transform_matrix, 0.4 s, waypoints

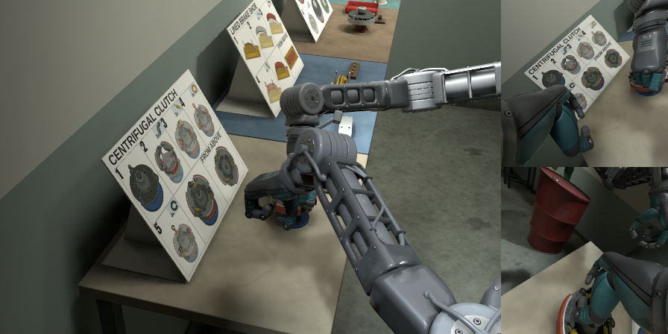R 503 18 66, 0 0 -100, -32 95 0, 15, tips 17 24 107, 18 65 108, 7 43 73, -10 40 65. L 520 225 160, 0 1 -100, -95 30 0, 7, tips 17 -31 107, 18 -63 108, 6 -43 74, -10 -40 66. Base. Camera 289 990 802, 28 -79 -55, -94 -34 1
right matrix: -0.947 -0.322 -0.005 0.503 -0.322 0.947 0.002 0.018 0.004 0.003 -1.000 0.066; gripper: 0.015; thumb: 0.017 0.024 0.107; index: 0.018 0.065 0.108; middle: 0.007 0.043 0.073; ring: -0.010 0.040 0.065
left matrix: -0.299 -0.954 -0.003 0.520 -0.954 0.299 0.007 0.225 -0.006 0.004 -1.000 0.160; gripper: 0.007; thumb: 0.017 -0.031 0.107; index: 0.018 -0.063 0.108; middle: 0.006 -0.043 0.074; ring: -0.010 -0.040 0.066
base: 0.000 0.000 0.000

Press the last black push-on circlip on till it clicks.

right matrix: -0.945 -0.327 0.000 0.510 -0.327 0.945 0.001 -0.003 0.000 0.002 -1.000 0.103; gripper: 0.010; thumb: 0.017 0.028 0.106; index: 0.018 0.064 0.107; middle: 0.007 0.043 0.074
left matrix: -0.299 -0.954 -0.002 0.521 -0.954 0.299 0.007 0.225 -0.006 0.004 -1.000 0.160; gripper: 0.008; index: 0.018 -0.064 0.107; middle: 0.006 -0.044 0.074; ring: -0.010 -0.040 0.065
